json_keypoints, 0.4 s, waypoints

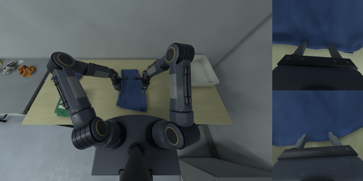R 472 -60 42, 0 14 -99, 100 0 0, 77. L 471 147 42, 0 -14 -99, -100 0 0, 77. Base. Head 0 62. Camera 38 1 813, 47 0 -88, 0 -100 0
{"right": {"points": [472.4, -76.3, 160.9, 423.5, -59.7, 42.1, 521.0, -59.8, 42.0]}, "left": {"points": [470.7, 164.4, 160.9, 422.2, 147.2, 42.1, 519.5, 147.5, 42.2]}, "base": [0.0, 0.0, 0.000], "head": [-0.001, 1.080]}

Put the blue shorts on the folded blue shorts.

{"right": {"points": [471.1, -75.7, 136.8, 422.4, -59.1, 18.0, 519.8, -59.2, 18.0]}, "left": {"points": [468.5, 161.2, 136.6, 420.1, 144.1, 17.7, 517.5, 144.3, 17.9]}, "base": [-0.1, 0.0, 0.000]}
